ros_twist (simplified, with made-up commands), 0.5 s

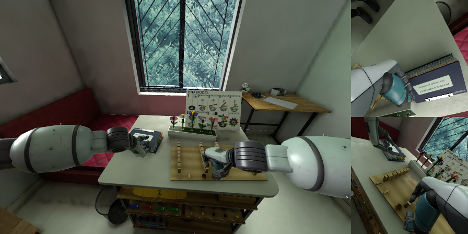R 585 -171 56, 0 0 -100, 94 35 0, 13, tips 24 34 133, 26 82 135, 9 54 94. L 762 169 83, 94 -25 -25, 30 19 94, 0, tips 21 -43 153, 24 -73 155, 9 -54 93. Base. Head 0 32. Camera 243 0 572, 85 0 -53, 0 -100 0

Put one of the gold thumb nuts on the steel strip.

right_twist: {linear: {x: 0.000, y: -0.046, z: -0.003}, angular: {x: 0.01, y: -0.01, z: -0.78}}
right_gripper: {position: 0.014}
right_thumb: {thumb_x: 0.000, thumb_y: 0.000, thumb_z: 0.000}
right_index: {index_x: 0.000, index_y: 0.000, index_z: 0.000}
right_middle: {middle_x: 0.000, middle_y: 0.000, middle_z: 0.000}
left_twist: {linear: {x: 0.000, y: 0.000, z: 0.000}, angular: {x: 0.00, y: 0.00, z: 0.00}}
left_gripper: {position: 0.000}
left_thumb: {thumb_x: 0.000, thumb_y: 0.000, thumb_z: 0.000}
left_index: {index_x: 0.000, index_y: 0.000, index_z: 0.000}
left_middle: {middle_x: 0.000, middle_y: 0.000, middle_z: 0.000}
cmd_vel: {linear: {x: 0.000, y: 0.000}, angular: {z: 0.000}}
head: {pan: 0.00, tilt: 0.00}
